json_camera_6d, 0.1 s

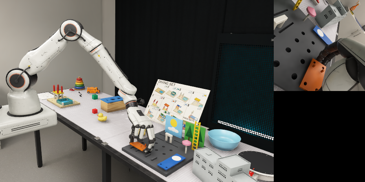R 16 277 1137, -15 98 9, 68 17 -71, 97, tips 21 4 177, 33 125 178, 9 120 178, -14 57 94, -31 55 85. Base. Camera 587, 3 -97 -25
{"arm": {"position": [0.016, 0.277, 1.137], "rotation": [0.718, 0.045, 0.694, 0.679, 0.172, -0.714], "gripper": 0.097, "thumb": [0.021, 0.004, 0.177], "index": [0.033, 0.125, 0.178], "middle": [0.009, 0.120, 0.178], "ring": [-0.014, 0.057, 0.094], "little": [-0.031, 0.055, 0.085]}, "base": [0.000, 0.000, 0.000]}

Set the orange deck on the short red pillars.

{"arm": {"position": [0.015, 0.278, 1.137], "rotation": [0.712, 0.042, 0.701, 0.685, 0.180, -0.706], "gripper": 0.094, "thumb": [0.021, 0.004, 0.177], "index": [0.033, 0.120, 0.178], "middle": [0.009, 0.119, 0.178], "ring": [-0.014, 0.057, 0.093], "little": [-0.030, 0.055, 0.085]}, "base": [0.000, 0.000, 0.000]}
